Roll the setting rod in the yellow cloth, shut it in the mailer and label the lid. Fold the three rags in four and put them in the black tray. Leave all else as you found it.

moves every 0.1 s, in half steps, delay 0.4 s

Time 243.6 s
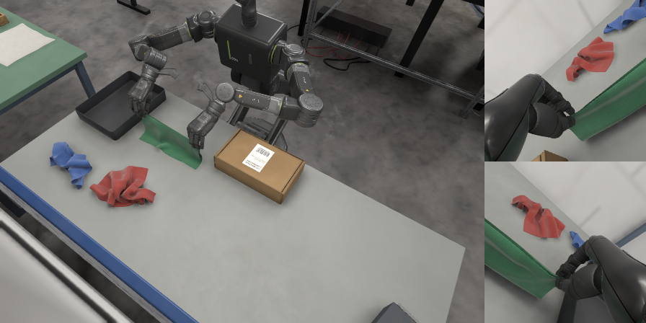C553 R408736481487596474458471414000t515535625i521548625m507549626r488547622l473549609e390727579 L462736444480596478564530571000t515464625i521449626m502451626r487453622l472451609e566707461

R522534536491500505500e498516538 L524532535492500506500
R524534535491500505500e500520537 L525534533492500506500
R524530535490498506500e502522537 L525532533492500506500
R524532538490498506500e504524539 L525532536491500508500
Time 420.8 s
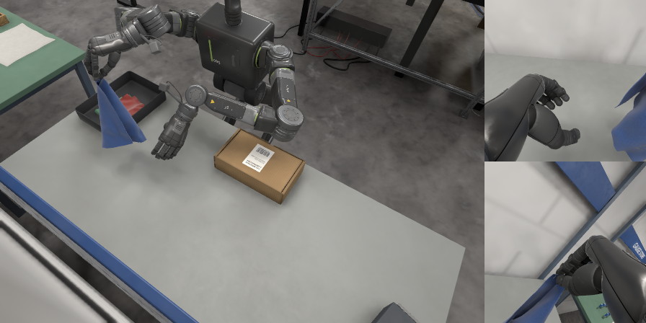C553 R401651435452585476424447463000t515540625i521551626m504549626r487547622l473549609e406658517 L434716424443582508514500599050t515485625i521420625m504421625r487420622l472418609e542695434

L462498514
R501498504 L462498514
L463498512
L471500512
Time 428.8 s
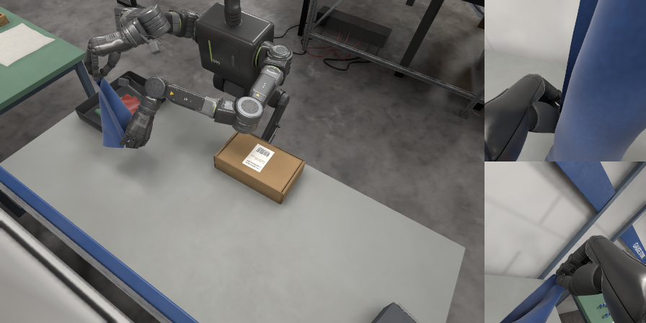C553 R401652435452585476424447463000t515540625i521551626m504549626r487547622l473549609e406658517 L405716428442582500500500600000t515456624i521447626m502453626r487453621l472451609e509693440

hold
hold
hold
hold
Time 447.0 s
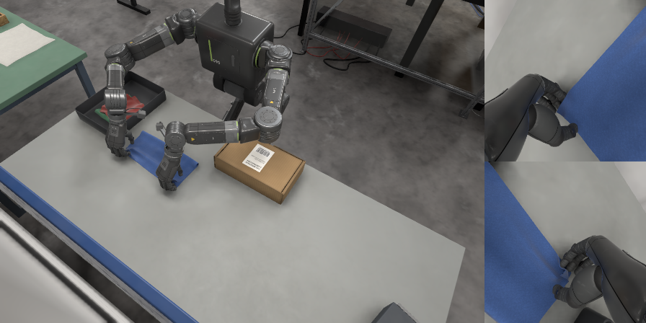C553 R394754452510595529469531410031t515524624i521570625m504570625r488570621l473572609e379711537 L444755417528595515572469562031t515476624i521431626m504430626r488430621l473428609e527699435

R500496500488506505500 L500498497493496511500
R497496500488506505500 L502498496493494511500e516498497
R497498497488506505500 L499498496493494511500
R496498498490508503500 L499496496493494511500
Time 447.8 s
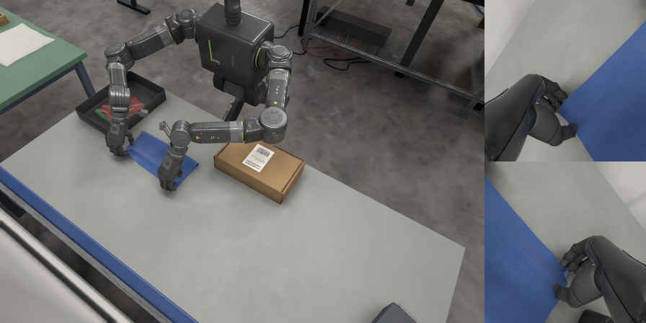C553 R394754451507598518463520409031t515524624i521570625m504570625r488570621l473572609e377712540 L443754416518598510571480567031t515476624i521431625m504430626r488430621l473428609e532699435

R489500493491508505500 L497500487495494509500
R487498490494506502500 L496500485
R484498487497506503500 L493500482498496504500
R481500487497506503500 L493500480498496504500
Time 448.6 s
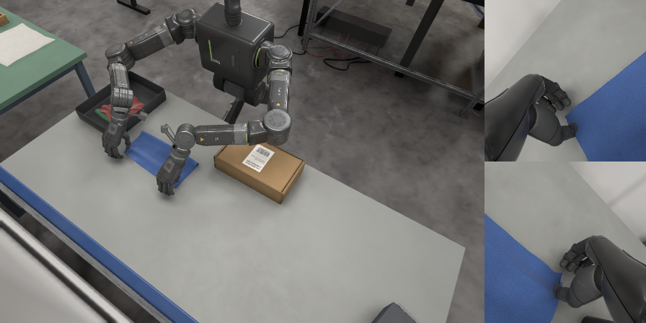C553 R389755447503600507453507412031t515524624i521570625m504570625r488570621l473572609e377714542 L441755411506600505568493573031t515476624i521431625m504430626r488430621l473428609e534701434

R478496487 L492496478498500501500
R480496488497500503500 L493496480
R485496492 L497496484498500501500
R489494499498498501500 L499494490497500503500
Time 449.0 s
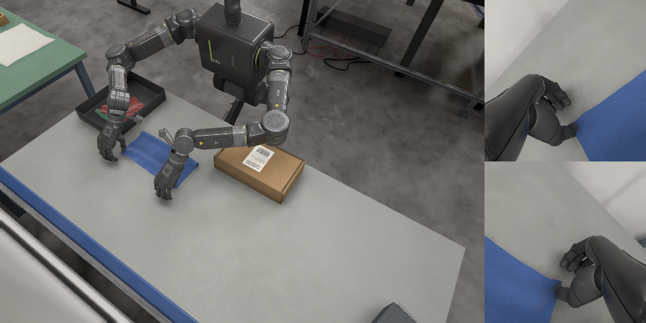C553 R385755444503600504449505414031t515524624i521570625m504570625r488570621l473572609e378714540 L440755406503600504567495574031t515476624i521431625m504430626r488430621l473428609e533702435

R493490501498496501500 L502490493497502503500
R494484502497496503500 L505484493497504503500
R496480501496494501500e494486505 L505480493498506501500
R496476501497494500500 L505476496498506501500
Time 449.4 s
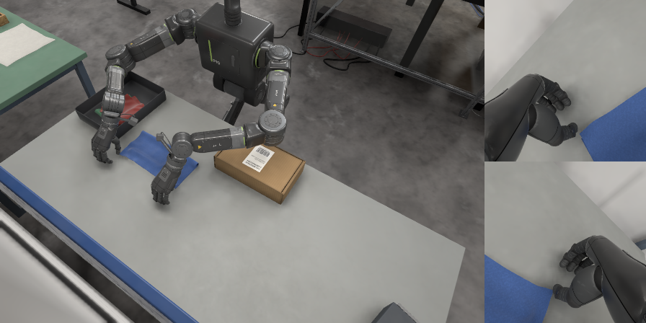C553 R381755441502600503449504414031t515524624i521570625m504570625r488570621l473572609e378714539 L438755401503600503567496574031t515476624i521431625m504430626r488430621l473428609e531702435

R495472504498494501500 L505472496498504501500
R497468503498494501500 L505468496498504501500e504482499
R500470503498494501500 L503470497498504501500
R501476502 L504476499498504501500
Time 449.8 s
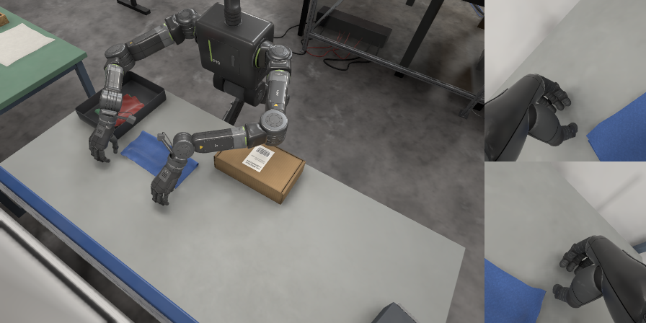C553 R379753441501600502451502413031t515524624i521570625m504570625r488570621l473572609e377712540 L438753400501600501569498573031t515476624i521431625m504430626r488430621l473428609e532701435

R501486502 L504486502
R501492502
hold
hold
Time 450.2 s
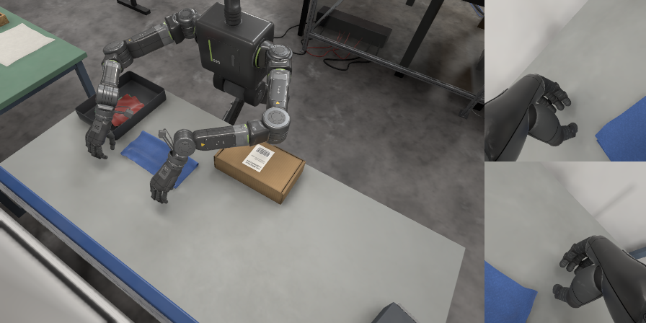C553 R378747441500600500456500410031t515524624i521570625m504570625r488570621l473572609e376709541 L439747398501600500571499570031t515476624i521431625m504430626r488430621l473428609e533698434

R507492502498492501500t500495500i500505500m500504500r500505500l500505500 L507490502500502500500
R514484504498484501500t500489500i500510500m500510500r500511500l500508500 L514480501500506500500
R522476505500474500500i500510500 L521468500498510501500
R528472505500468500500l500505500 L523464502498512501500
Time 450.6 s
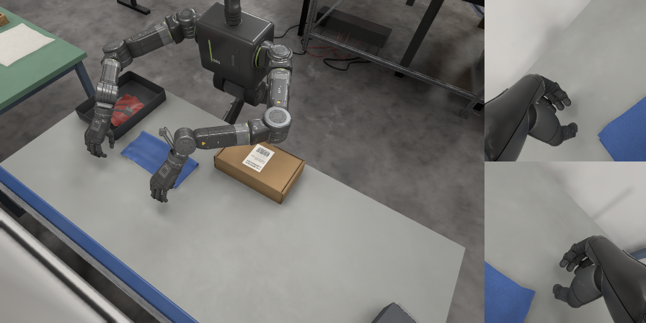C553 R378745441500600500456500410031t515524624i521570625m504570625r488570621l473572609e376709541 L439745398500600500572500569031t515476624i521431625m504430626r488430621l473428609e534698434

R531474506500464500500l500504500 L524462503500514500500
R532480507500464500500 L524464506500514500500
R534488506499464498500 L520468512500514500500
R537494503499466498500 L517472514500514500500
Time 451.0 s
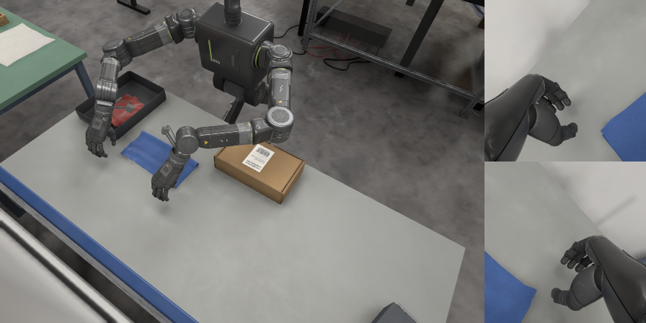C553 R381743442500600500466500406047t515516624i521578625m504578625r487579621l473579609e376708542 L441742398500600500575500567031t515476624i521431625m504430626r488430621l473428609e536697434

R539498503499466498500 L516474516502514499500
R541498502499464498500 L517474517500512500500
R542498504499464498500 L515474518501512502500
R544498502498464501500 L517476520501512502500
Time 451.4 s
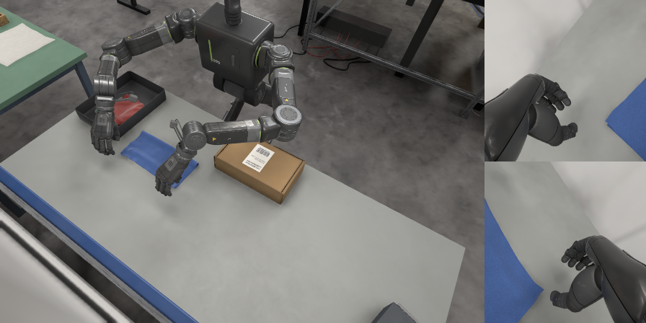C553 R387739443500600500491500400052t515513624i521580625m504580625r488581621l473583609e375708543 L446735399500600499581500559031t515476624i521431625m504430626r488430621l473428609e542694434

R545498501498464501500 L517480520500512500500
R545498501499464498500 L518480521500512500500
R544498502499466498500 L516482523502512499500e517490501
R544498502499464498500e509500482 L516484526502514499500
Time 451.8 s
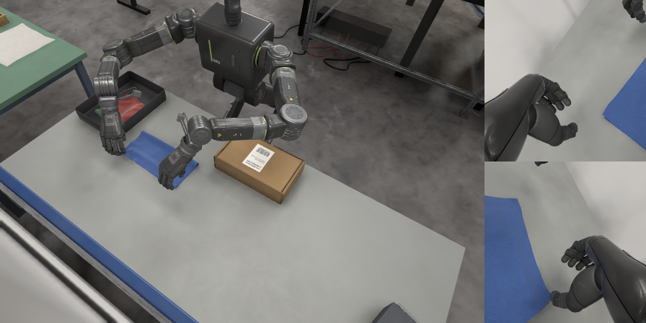C553 R395739443501600499517499401052t515513624i521580625m504580625r488581621l473583609e376709542 L449730402500600500586500551031t515476624i521431625m504430626r488430621l473428609e546693434

R544502502499464498500 L516486526500512500500
R543504501499464498500 L516486528500512500500
R542514504499466498500 L516488531500510500500
R542520504499466498500 L517490533500510500500
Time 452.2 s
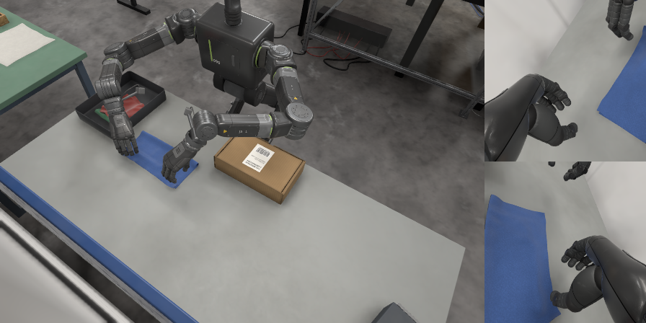C553 R405739443501600498541498409052t515513624i521580625m504580625r488581621l473583609e378710539 L452727407500600500590500543031t515476624i521431625m504430626r488430621l473428609e550692434

R541528502499466498500 L517492536500510500500
R541532502499466498500 L515492537500510500500
R534528503500472500500 L511494532500508500500
R524520503500478500500 L509494524502506499500
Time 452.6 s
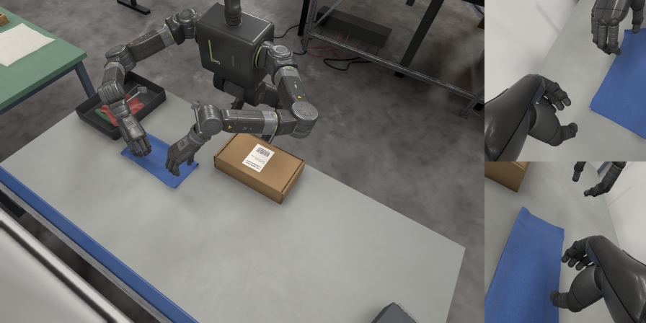C553 R414741443502600498563497423052t515513624i521580625m504580625r488581621l473583609e380711535 L456724412500600500594500535031t515476624i521431625m504430626r488430621l473428609e554691435

R513508503 L504496515
hold
hold
hold
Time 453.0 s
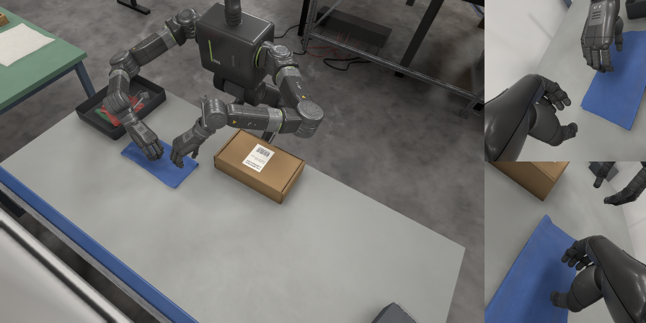C553 R422747443503600498580496440052t515513624i521580625m504580625r488581621l473583609e384715531 L459723419500600500596501529031t515476624i521431625m504430626r488430621l473428609e558691436

hold
R501502502
R503508503
R504514505
R502518506
R501518504
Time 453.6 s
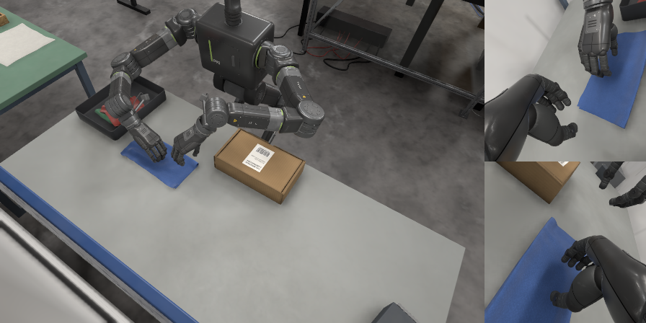C553 R423748443504600498582496444052t515513624i521580625m504580625r488581621l473583609e385716529 L459723420500600501596500528031t515476624i521431625m504430626r488430621l473428609e558691436

R501518504498502501500
R503518503
R501518502
R500514503
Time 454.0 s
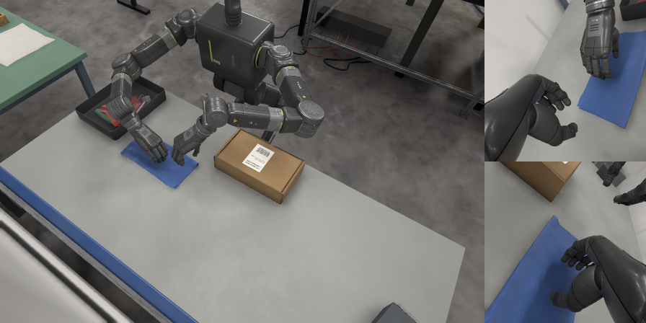C553 R424751443504600498582496443052t515513624i521580625m504580625r488581621l473583609e386718530 L459723420500600501596500528031t515476624i521431625m504430626r488430621l473428609e558691436

R500510503
hold
hold
Rt500504500i500497500m500498500r500497500l500496500
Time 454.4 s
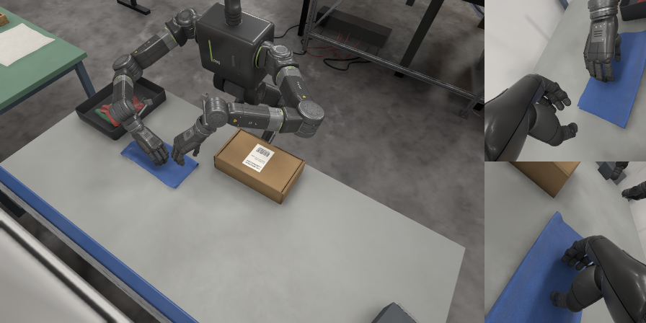C553 R424756444503600497582496443052t515513624i521580625m504580625r488581621l473583609e386720531 L459723420500600501596500528031t515476624i521431625m504430626r488430621l473428609e558691436

Rt500506500i500495500m500495500r500495500l500494500
Rl500494500
Rt500505500i500495500m500496500r500495500l500494500
Rt500504500i500496500m500496500r500495500l500494500
Rt500504500i500496500m500496500l500494500
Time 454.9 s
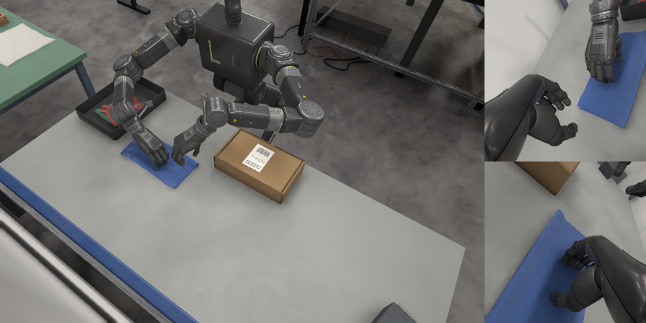C553 R424757444503600497582496443052t515513624i521580625m504580625r488580621l473582609e386721531 L459723420500600501596500528031t515476624i521431625m504430626r488430621l473428609e558691436

Rt500504500i500496500m500496500r500495500l500495500
Rt500504500i500496500m500496500r500496500l500495500
Rt500504500i500496500m500496500r500496500l500495500
Rt500504500i500496500m500496500r500496500l500495500
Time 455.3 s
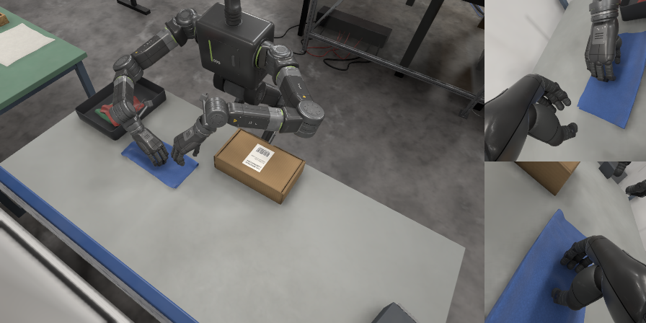C553 R424757444503600498582496443041t515518624i521573625m504574625r488574621l473574609e386721531 L459723420500600501596500528031t515476624i521431625m504430626r488430621l473428609e558691436

Rt500504500i500496500m500496500r500496500l500495500
Rt500505500i500496500m500496500r500496500l500495500
Rt500505500i500496500m500496500r500496500l500495500
Rt500505500i500496500m500496500r500496500l500495500
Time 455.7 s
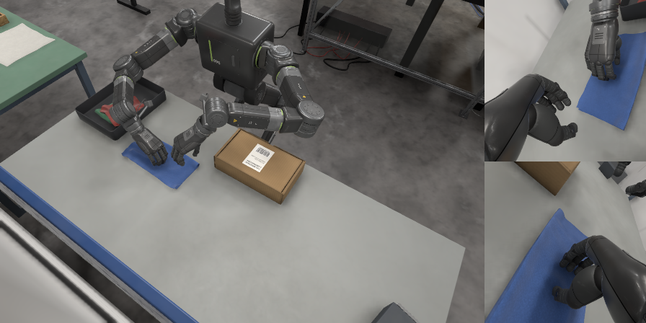C553 R424757444503600498582496443033t515522624i521569625m504569625r488569621l473568609e386721531 L459723420500600501596500528031t515476624i521431625m504430626r488430621l473428609e558691436

Rt500505500i500496500m499496500r500496500l500495500
Rt500505500i500496500m499496500r500496500l500495500
Rt500505500i500496500m500496500r500496500l500495500
Rt500505500i500496500m500496500r500496500l500495500
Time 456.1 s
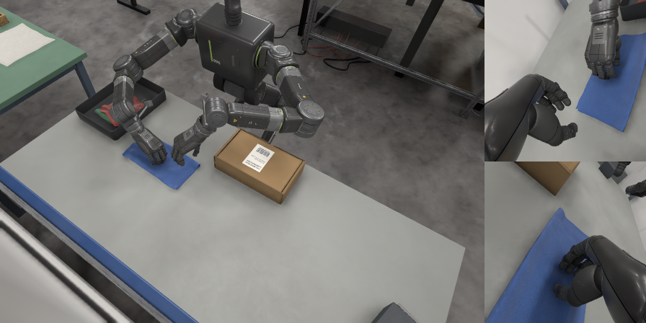C553 R424757444503600497582496443023t515526624i521564625m504564625r488564621l472561609e386721531 L459723420500600501596500528031t515476624i521431625m504430626r488430621l473428609e558691436

Rt500505500i500496500m500495500r500495500l500495500
Rt500505500i500496500m500495500r500495500l500495500
Rt500506500i500496500m500495500r500495500
Rt500506500i500495500m500495500r500495500
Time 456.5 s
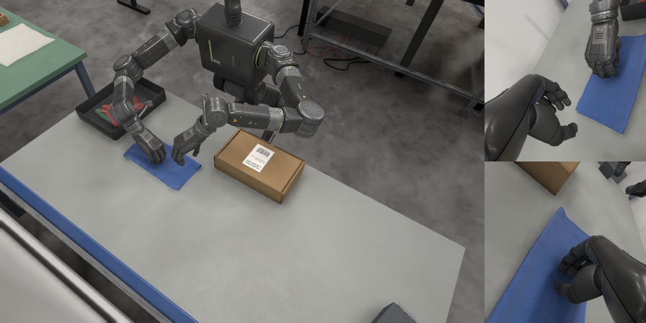C553 R424757444503600497582496443014t515531624i521559625m504559625r488559621l472555609e386721531 L459723420500600501596500528031t515476624i521431625m504430626r488430621l473428609e558691436

Rt500506500i500495500m500495500r500495500
Rt500506500i500495500m500495500r500495500
Rt501507500i500494499m500496500
hold
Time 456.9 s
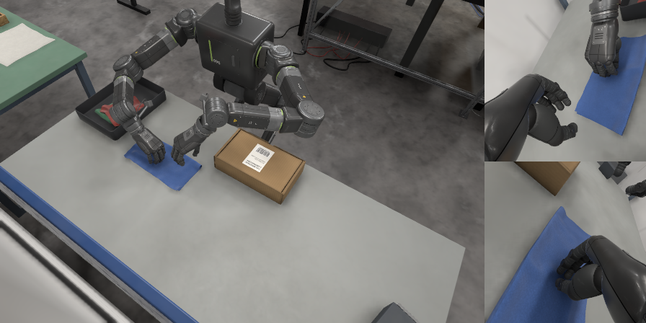C553 R424757444503600497582496443003t515536625i521555625m504554625r488553621l472550609e386721531 L459723420500600501596500528031t515476624i521431625m504430626r488430621l473428609e558691436

Rt501509497i499494498m500497499
Rt502523491i498488495m501493497
R500502503t504534484i497482491m501490494
Rt505535483i497480490m502490494
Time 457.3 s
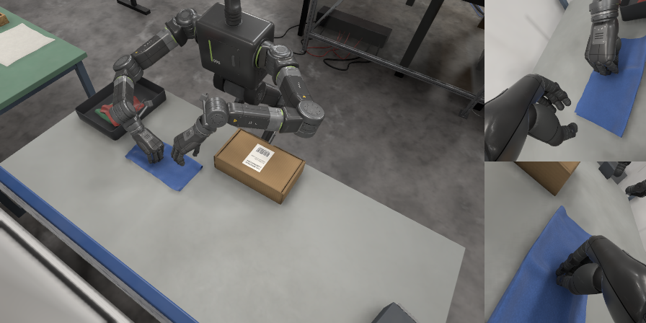C553 R424757444503600497582496443000t514541626i521550626m504549626r487548622l472549609e386721531 L459723420500600501596500528031t515476624i521431625m504430626r488430621l473428609e558691436

hold
Rm503491495
hold
hold
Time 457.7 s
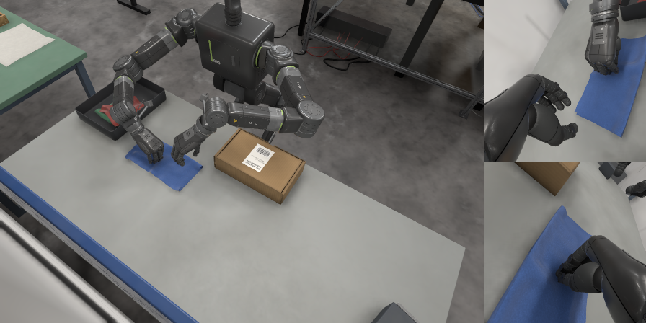C553 R424757444503600497582496443000t513545624i521549625m503547626r488547622l472549609e386721531 L459723420500600501596500528031t515476624i521431625m504430626r488430621l473428609e558691436

Ri496481491m502490495
hold
hold
hold
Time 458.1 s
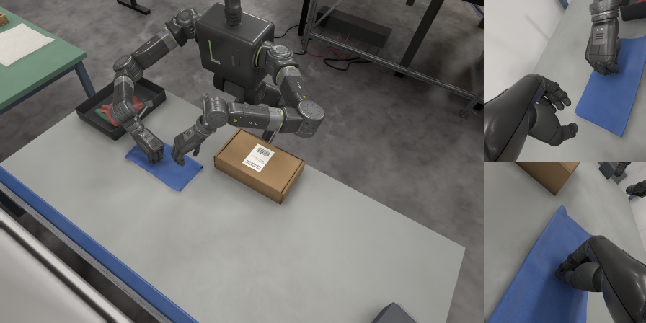C553 R424757444503600497582496443000t513549623i522548625m503548625r487547622l472549609e386721531 L459723420500600501596500528031t515476624i521431625m504430626r488430621l473428609e558691436

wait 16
R501494502
R503488500
R503482500
R503482500
R501488502
hold
Rt502494501i499502500m501503499r500504500l500504500
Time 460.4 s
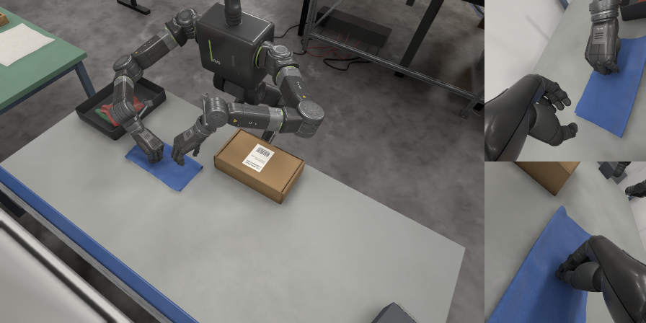C553 R424756444503600498582496443000t513549623i522548625m503548626r487547622l472549609e386720531 L459723420500600501596500528031t515476624i521431625m504430626r488430621l473428609e558691436

hold
Rt502494501i499501500r500504500
R501496502t501488501i500506501m499509501r499509501l498508501e499492498
R501494502t500476502i501519502m499517502r499520501l498518502
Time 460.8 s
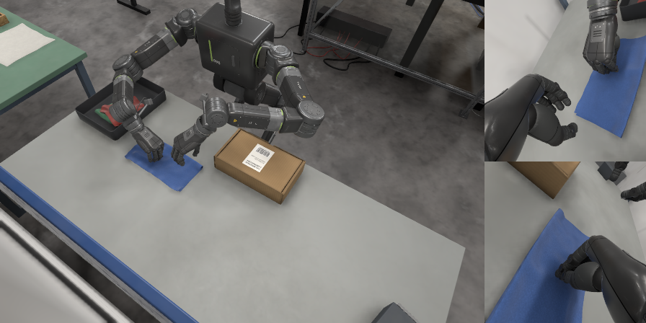C553 R425754443503600497582496443000t513549623i522548625m503548626r487547622l472549609e386720530 L459723420500600501596500528031t515476624i521431625m504430626r488430621l473428609e558691436

R503492500t501472501i502529501m498528501r500523501l500526501
R504492499t500475500i499519500m500520500r501522499
R506490498i499513498m501513499
R506492498m501506499r500507499l501506498
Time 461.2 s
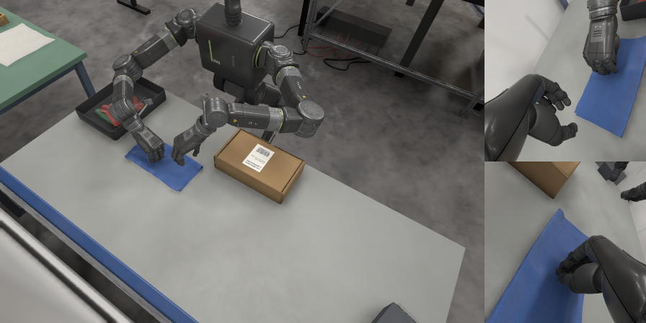C553 R425754443503600497582496443000t514546623i522553626m504551625r487552622l472554609e386719530 L459723420500600501596500528031t515476624i521431625m504430626r488430621l473428609e558691436

R507496499501500502500t501498500i499503499r500503500l501504499
R504496499m501502500
R504498499
R504498499
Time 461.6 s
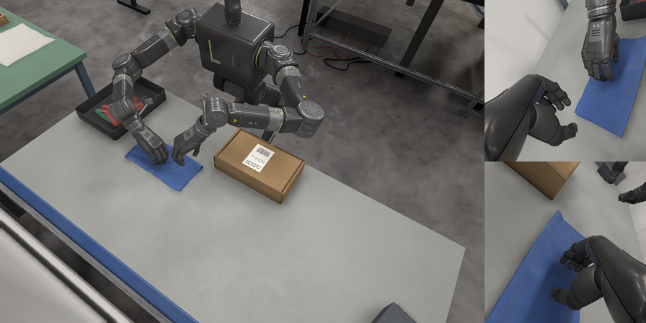C553 R426753443503600497582496443047t514515625i522578627m503577626r488578622l472579610e386718530 L459723420500600501596500528031t515476624i521431625m504430626r488430621l473428609e558691436

R506500498
R506500498
R506500498
R506502498501500502500
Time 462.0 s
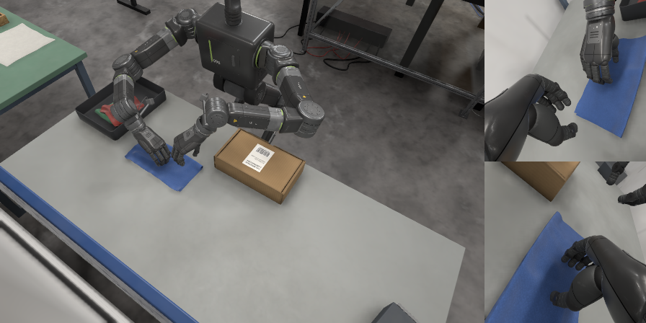C553 R427753442502600498582497443053t515513625i521581626m504580626r487581622l473583609e387717528 L459723420500600501596500528031t515476624i521431625m504430626r488430621l473428609e558691436

R506502498
R506500500
hold
hold
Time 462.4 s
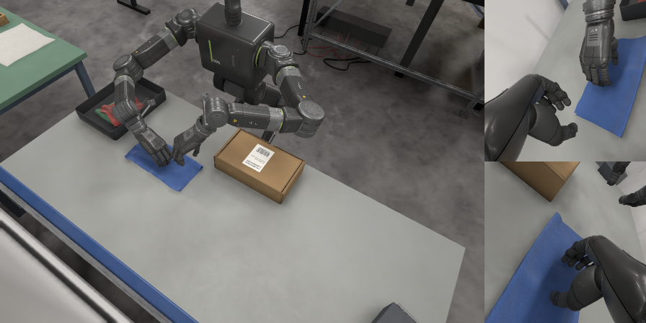C553 R428753441502600498582497443053t515513625i521581626m504581626r488581622l473583609e388718527 L459723420500600501596500528031t515476624i521431625m504430626r488430621l473428609e558691436

hold
R498502501
R498506501
R500512503
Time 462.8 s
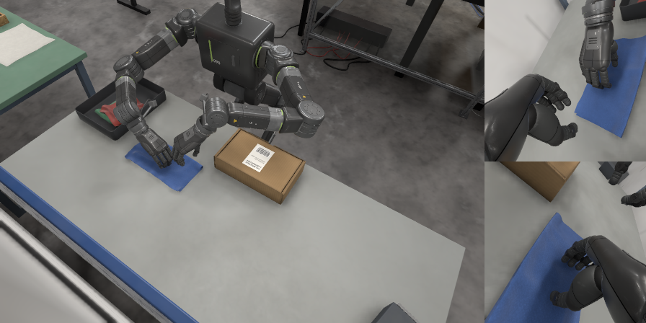C553 R429754440502600499582498443053t515513625i521581626m504581626r488581622l473583609e388718526 L459723420500600501596500528031t515476624i521431625m504430626r488430621l473428609e558691436

R500514503
R500514503
R500510503
hold
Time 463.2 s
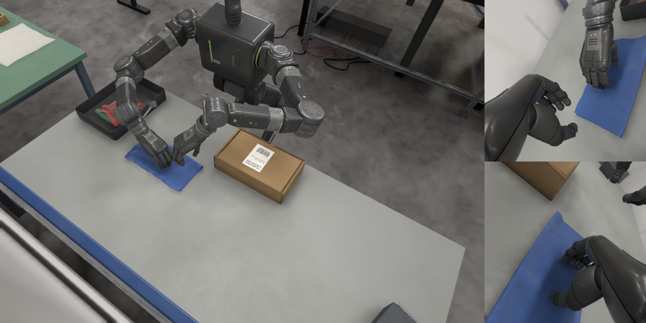C553 R429755440502600499582498443053t515513625i521581626m504581626r488581622l473583609e388718526 L459723420500600501596500528031t515476624i521431625m504430626r488430621l473428609e558691436

hold
hold
Rt500506500i500494500m500494500r500494500l500495500
Rt500512500i500489500m500488500r500489500l500490500
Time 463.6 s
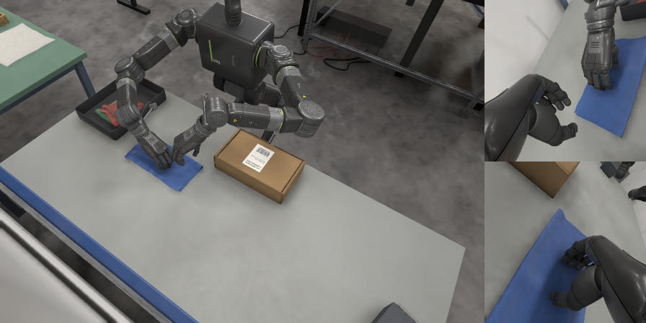C553 R429757440502600499582498443053t515513625i521581626m504581626r488581622l473583609e389719527 L459723420500600501596500528031t515476624i521431625m504430626r488430621l473428609e558691436

Rt500505500i500495500m500495500r500494500l500494500
Rt501515498i500494499m500497499r500495500l500494500
Rt502526493i500488497m500494498r500495500l500494500
Rt503534489i499483495m500491497
Ri499485496m500491498r500495500l500495500
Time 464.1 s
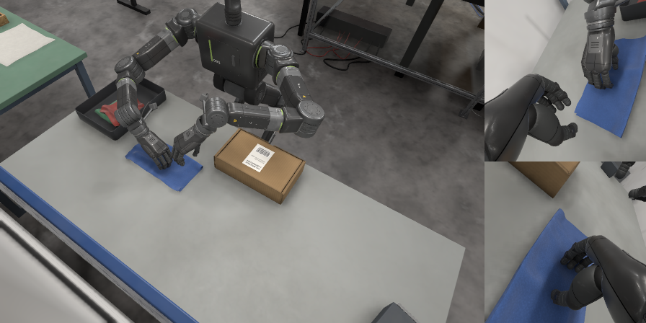C553 R429757440501600499582498443040t515518625i521573626m504573626r488574622l473576609e389719527 L459723420500600501596500528031t515476624i521431625m504430626r488430621l473428609e558691436

Rt499485505i500506502m500501502r500501500l500501500
Rt498475508i501510503r500501500
Rt498471508i501511503m500504502
Rt499487503i501506502m500503501
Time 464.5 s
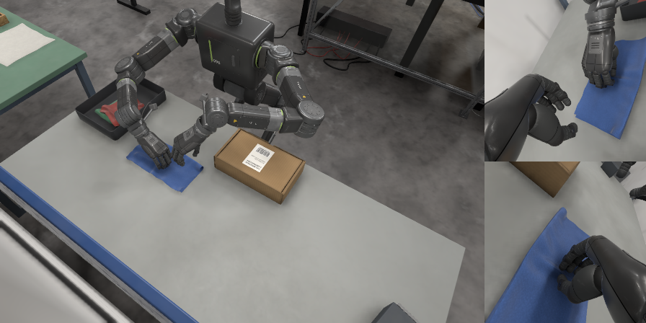C553 R429758440501600499582498443003t517545618i520560622m504566623r488568622l473570609e389719527 L459723420500600501596500528031t515476624i521431625m504430626r488430621l473428609e558691436

R500502503t500492501i500501500
Ri500498500
R498498501
hold
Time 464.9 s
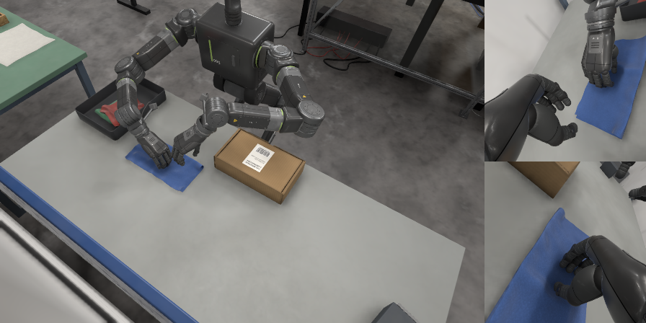C553 R429757440502600499582498443028t515526624i521570626m504568625r488569622l473571609e389719527 L459723420500600500596500528031t515476624i521431625m504430626r488430621l473428609e558691436

R500498503
Rt500499500
Rt500501500
hold
R500494503t500502500
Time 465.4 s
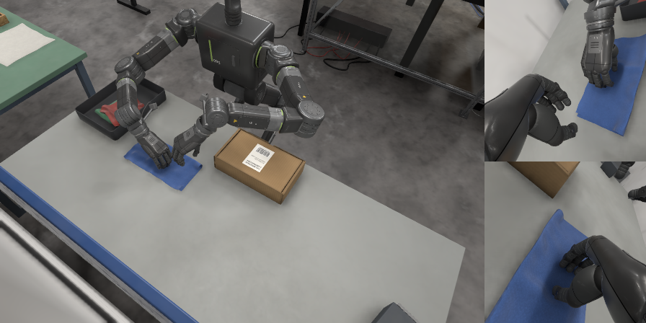C553 R429757440502600499582498443032t515522625i521569626m504569626r488569622l473571609e389719527 L459723420500600501596500528031t515476624i521431625m504430626r488430621l473428609e558691436

R498490504t500502500
R498488504t500503500
R500488503
hold
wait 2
